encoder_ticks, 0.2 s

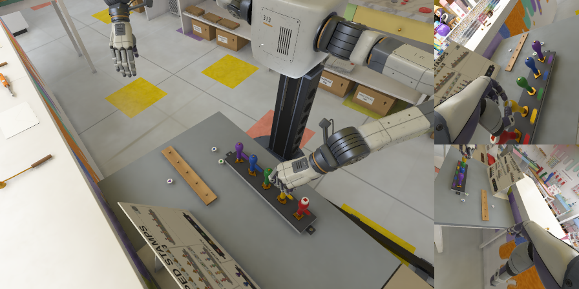R joints -39 117 42 97 129 -55 -32, 540 -319 1112, 0 0 -100, 65 76 0, 96, tips 15 -12 123, 21 106 124, 4 106 125, -13 107 122, -28 104 102. L joints 113 81 -121 110 104 -44 -24, 497 340 971, 3 -1 -100, -71 71 -2, 6, tips 17 -32 107, 18 -60 108, 6 -45 63, -10 -43 56, -22 -42 51. Torso joints 696. Base. Camera 885 500 1638, -42 -48 -77, -71 70 -5
1608,3376,2522,3155,3515,1427,1685,96,15,-12,123,21,106,124,4,106,125,-13,107,122,-28,104,102,3329,2966,673,3298,3235,1544,1775,6,17,-32,107,18,-60,108,6,-45,63,-10,-43,56,-22,-42,51,696,0,0,2048

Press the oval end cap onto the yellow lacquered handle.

1608,3376,2522,3155,3515,1427,1684,96,15,-12,123,21,106,124,4,106,125,-13,107,122,-28,104,102,3330,2966,674,3298,3236,1542,1775,0,17,-34,105,19,-56,106,6,-45,63,-10,-42,56,-22,-42,51,696,0,0,2048
